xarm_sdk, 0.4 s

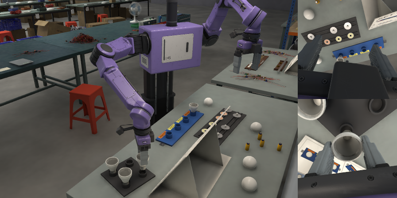R 558 -402 100, 1 -1 -100, -98 22 -1, 54. L 560 88 416, 0 0 -100, 0 -100 0, 94. Base. Camera 1333 -717 770, -82 37 -43, 41 91 -1
right.set_servo_cartesian([557.8, -401.6, 100.3, -179.5, -0.3, -102.6])
right.set_gripper_position(486)
left.set_servo_cartesian([559.8, 87.5, 416.2, -180.0, 0.1, 0.0])
left.set_gripper_position(850)
base.move(0.0, 0.0, 0.0)

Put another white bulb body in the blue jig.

right.set_servo_cartesian([508.2, -336.6, 136.4, -180.0, -0.2, -102.1])
right.set_gripper_position(442)
left.set_servo_cartesian([559.3, 87.8, 416.5, -180.0, 0.0, 0.0])
base.move(-0.1, 0.0, 0.0)
